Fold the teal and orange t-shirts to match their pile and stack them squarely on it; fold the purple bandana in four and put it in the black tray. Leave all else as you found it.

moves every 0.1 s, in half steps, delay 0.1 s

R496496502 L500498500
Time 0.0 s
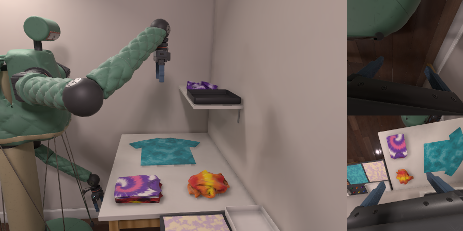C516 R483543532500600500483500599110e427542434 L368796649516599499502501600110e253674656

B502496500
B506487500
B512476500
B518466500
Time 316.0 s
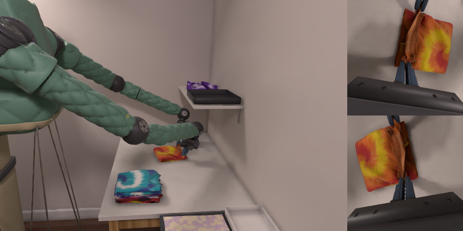C516 R517670604472590533595522521004e456588488 L510670642485590459406474479005e403565654

L498498496
hold
L498496498
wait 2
R498494496500500500518 L500494498500500500517
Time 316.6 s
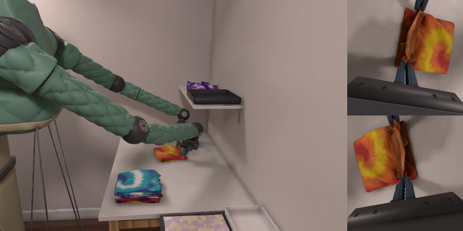C516 R517671605472590533595522521004e456588489 L510670642485590459405475479005e403565654

R500492496 L500492498
R502490496500500498500 L502492498500500498500
R504490498 L504492500502500496500
R506492498502500496500 L508494501502500496500
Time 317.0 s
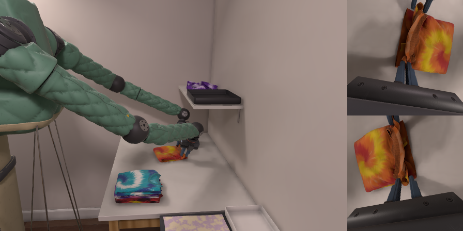C516 R518670605472590533595522521022e456587489 L511670642485590459405475479005e403565655

R510492499502500494500 L512496501502500494500
R516494497501500492500 L516496501501500492500
R518492499503500490500 L518496503501500490500
R522494498503500490500 L522496504503500490500
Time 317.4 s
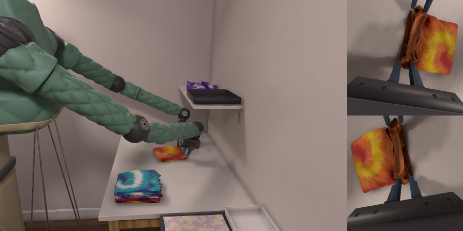C516 R521670605477591534596517521022e457586489 L514670643490591460404480479022e404566654

R524494500503500488500 L524494504503500488500
R526490500503500486500 L526492504503500488500e529506480
R526490500503500486500 L525492506503500486500e527502484
R526480500503500488500 L527482506503500486500e525504484
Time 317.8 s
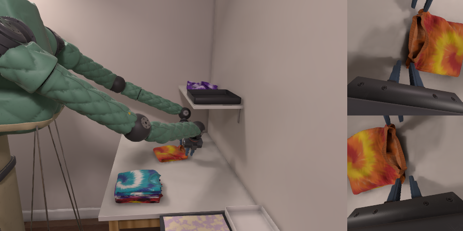C516 R527669606485592536597507522022e458585489 L520669644498592462403489479022e405565654

R520472500501500490500 L523472506503500488500
R514462499501500492500 L516462501
R508458497 L508458499500500496500
R504472494500502498500 L502472498
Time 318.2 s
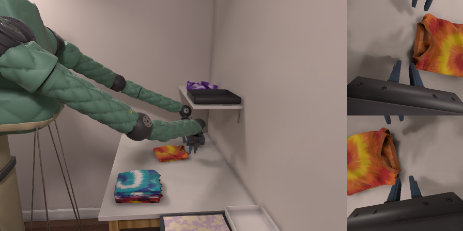C516 R531664607491593537598501522022e461584486 L525664646504593463402496479022e404563656

hold
hold
hold
R490486495502500500526 L490486499500500500526
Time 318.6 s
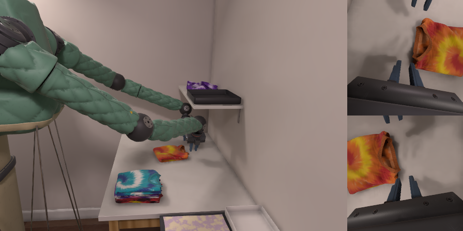C516 R532662607492593536598500521022e461584486 L525662646505593463402497479022e404562656

R479478490e492506507 L478474498
R469474484500498500500 L464468497502498498500
R457476483500498500500 L453472492
R442476482500496500500 L437478487500496498500
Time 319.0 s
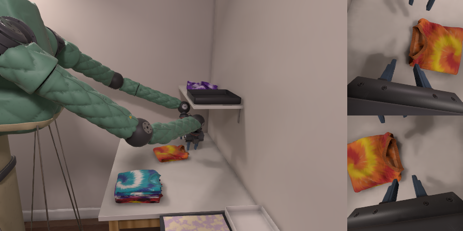C516 R527659605492593537598500522048e460590478 L519658646506593463402498478048e395559661

R428484481500494500500 L422484482500492498500
R421488484500492500500 L416488478500492496500e438482531
R417492484500492500500 L414492475500492496500
R421496484500494502500e475530484 L416496472
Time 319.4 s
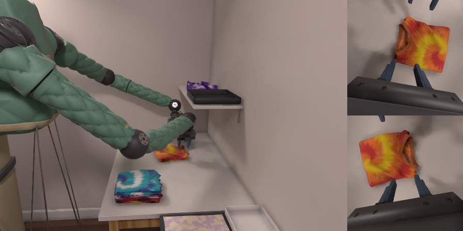C516 R512656602491593536597499526048e456600468 L503655642510593464404500474048e378553670

R423502486500496502500e471528488 L416504472500498500500
R423512488e471528490 L418512472
R425518492e471526494 L422518472
R433520495e472522500 L432522475
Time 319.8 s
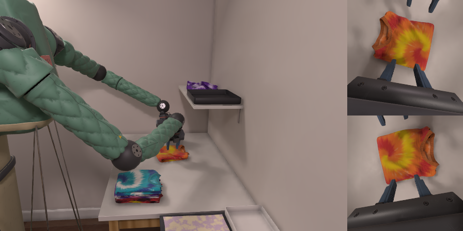C516 R495658599490593536596499528048e450607462 L485657636511593465404501472048e366548674

R445518494 L442520478
R460516495 L457518483
R474512496 L471512486
R484506497 L483504493
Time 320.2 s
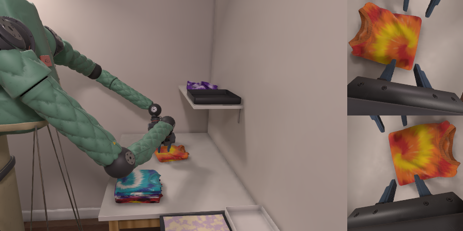C516 R485662599490593536596500528048e445611459 L474662632511593464404500472048e361547675

L494498496
hold
hold
R498500498502500498500 L498500498500500498500
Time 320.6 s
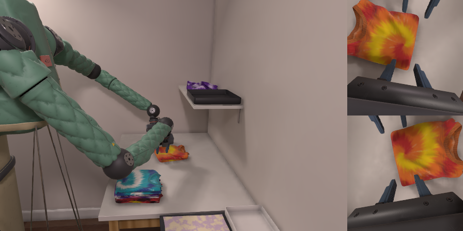C516 R483663598490593536596500528048e445611459 L473662632511593464404500472048e360547675

R498504498 L498504498
R498510498502500496500 L498510498502500496500
R498514498502500494500 L498516498504500494500
R498520498501500492500 L496522498503500492500
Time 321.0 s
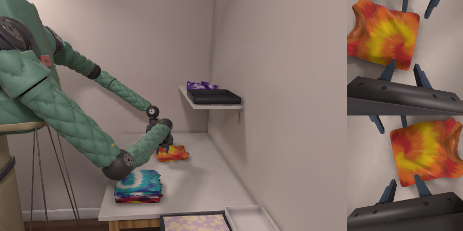C516 R483665599492593537596497528048e444612458 L473665632514593465404504472048e360548675

R498524498503500492500 L498522496501500492500
R498526498503500492500 L500524498503500492500
R498524498503500492500 L498524498503500492500
R498522498503500492500e487504513 L498522498501500492500
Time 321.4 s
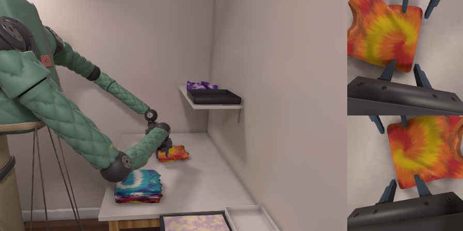C516 R483671599498592539595490528048e443614457 L473671632519592467404510472048e359550674

R498518496502500494500e489504513 L498516498501500492500
R498512498502500494500 L498512496
R500508498 L498508496502500498500
L500502496502500498500
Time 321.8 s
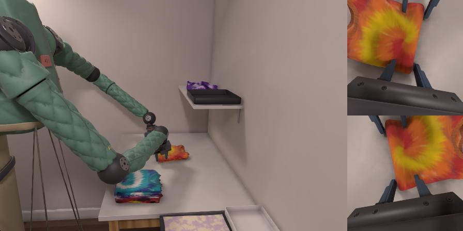C516 R483675599502592540595486528048e441615457 L473675632523592467405514472048e359552674

hold
hold
L498498498
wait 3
R504498500500500500482 L506496500500500500482
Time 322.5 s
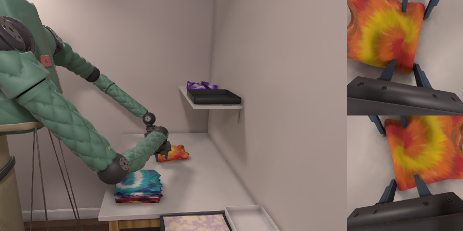C516 R483675599502592540595486528048e441615457 L473675632523592468405514472048e359552674

R510496501 L510496501
L508496499
R502496500
R498498498500500500497
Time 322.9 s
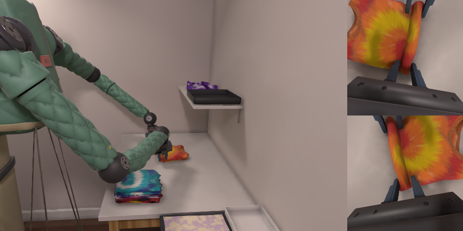C516 R485675599502592540595486528031e442614458 L475675632523592468405514472030e360553673

hold
hold
hold
R502498500500500500490 L504498500500500500488
R504496500 L506496502
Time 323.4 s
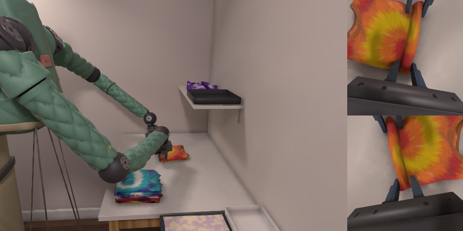C516 R485675599502592540595486528020e442614458 L475675632523592468405514472030e360553673

L504496500
L500498498
hold
hold
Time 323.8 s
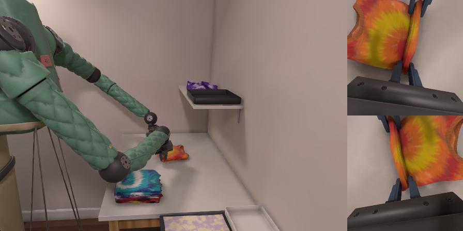C516 R486675599502592540595486528018e442614458 L476675633523592467405514472018e360553673

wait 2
R504498500500500500491 L504496500500500500491
R508498501500500500491 L508496501500500500491
R506498502500500500491 L506496500502500500491
R502500498500500500494 L502498498502500500495
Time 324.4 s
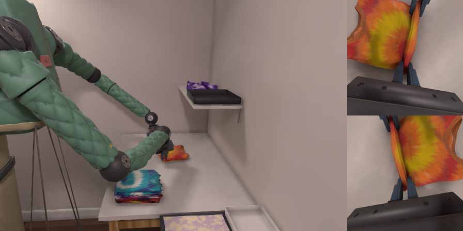C516 R487674600502592540595486528011e443613459 L477674633524592468405515472010e361553673

R500500498500500500494 L500498498500500500495
hold
hold
hold
R498492496 L498490496
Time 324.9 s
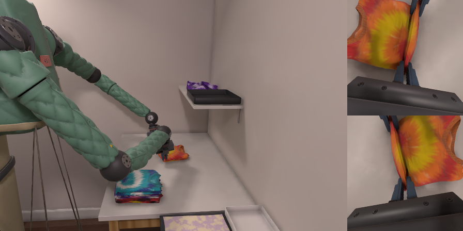C516 R487674600502592540595485528009e443613459 L477674633524592467405515472008e361553673

R496480496 L498480496
R496468498 L498468498
R498456498 L498456498
R500444498e511488511 L500444498
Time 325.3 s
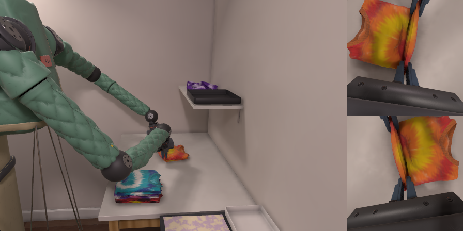C516 R487669600502592540595486528009e444613458 L477669633523592468405514472008e359550674

R500438498e511488513 L500438496
R504434500e517484515 L504434500
R508434499e521480516 L508436499e506478506
R510436499e521478516 L510436499
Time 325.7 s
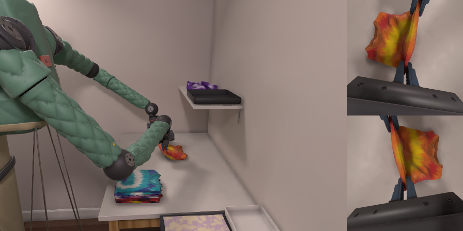C516 R488655600502592540595486528009e447610457 L478656633524592468405515472008e357543677

R510434499e521478518 L510434499
R508436497500502500500e519480517 L506436498
R502432496e517482515 L500434498
R495432492500502500500e515484513 L498432494500502500500
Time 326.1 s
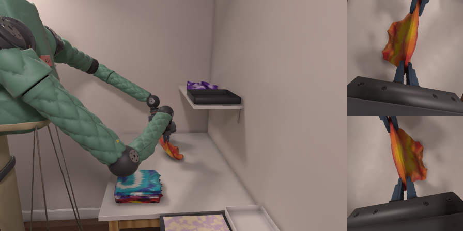C516 R490642600502592540595486527009e451607458 L480642634524592468405515472008e355537678

R493432490500502500500 L497432490500504500500
R493436487500504500500 L499436488500504500500
R493440483500504500500 L499438484500504500500
R490444479500504500500 L498442478500504500500
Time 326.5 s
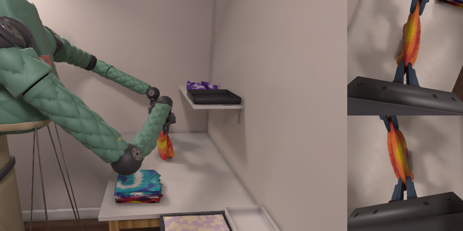C516 R489628598503592540596486525009e454605456 L480629631523592467404515475008e353532680

R488448473500504500500e506496498 L494448476500504502500
R483448465500504500500e501502492 L489448467500506500500
R479454460500504500500 L485452459500506500500
R479464458500504500500 L483460457500504500500
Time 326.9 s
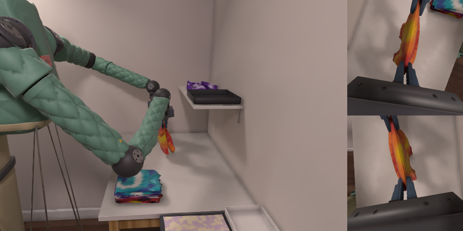C516 R486618591505592540596486522009e455606451 L478618625521592466403514478007e351529680

R481470461500504500500 L483468461500504500500
R486478469 L486476469
R490484477500502500500 L490484477
R493492488 L495492486
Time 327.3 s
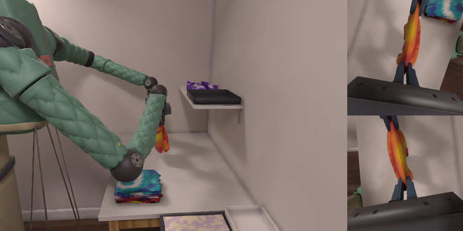C516 R483613584505592540597486520009e455607446 L475613618521592466403514480007e351527681

hold
L498496498
R500496496
hold
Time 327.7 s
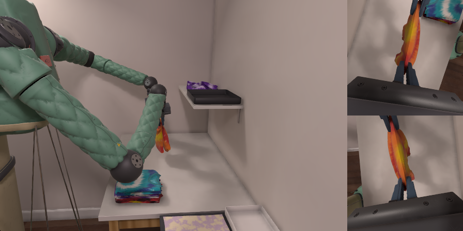C516 R483613584505592540597486520009e455607446 L475613618521592466403514480007e351527681

hold
R498496496
L498496496
hold
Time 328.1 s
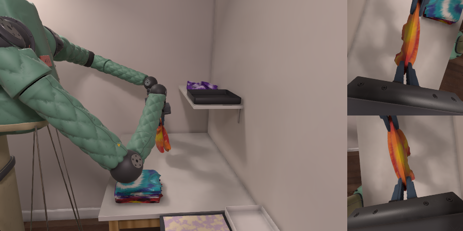C516 R483613584505592540597486520009e455607446 L475613618521592466403514480007e351527681

hold
hold
hold
hold
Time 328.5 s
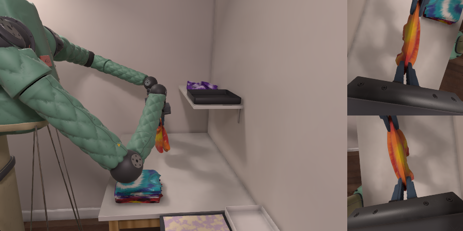C516 R483613584505592540597486520009e455607446 L475613618521592466403514480007e351527681

hold
hold
R499494486 L499494488500502500500
R498492476500502500500 L500492476
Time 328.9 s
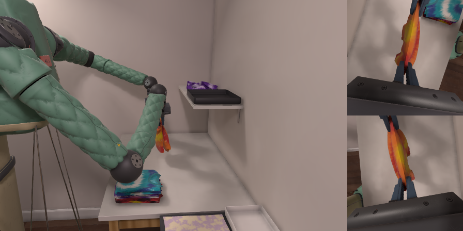C516 R483613583506592540597486520009e455607445 L475613617520592466403514480007e351527681

R499492464 L501490464
R498490454e498504476 L500488454
R500488442500502500500e495506466 L501486442500502500500
R499486432e499506456 L501486432
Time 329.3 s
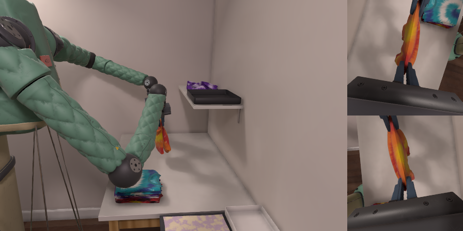C516 R483612574506592539597486519009e455608437 L476611608520592465403514481007e354530680

R498486428500502500500e498504452 L500486428500502500500
R499488430e498502450 L501488430500504500500
R499490430500502500500e498502450 L501490432
R500492428500504500500e496502448 L500492428500502500500
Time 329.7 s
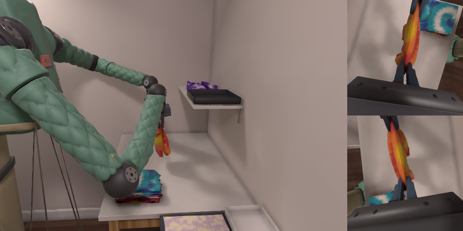C516 R483609558507592540597485518009e454610424 L477609593519592465402514483007e361536678

R501494430e494502448 L501492430
R498496428e492500446 L500494428500502500500
R498496428500502500500e490500445 L500496428500504500500
R498496428 L502494428
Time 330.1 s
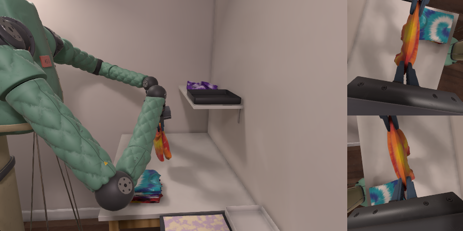C516 R484609543507592540598485516009e451610410 L477609578519592465402514485007e370542675

R498498428500502500500 L502494428e551530480
R498496428 L500496428500502500500
R498496428500502500500 L498496428
R498498428e484496443 L498498428500502500500
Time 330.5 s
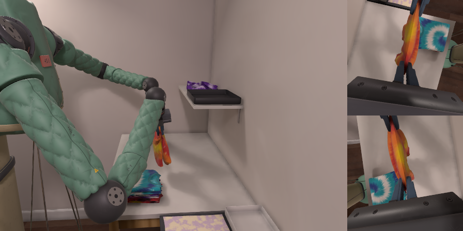C516 R484609528508592540598485515009e448609395 L478608563518592465402514486007e380549671

R496498428498502502500 L498496428
R496498428 L498496428
R497500430500502500500 L497498432500502498500
R497502430 L495502430e550530468
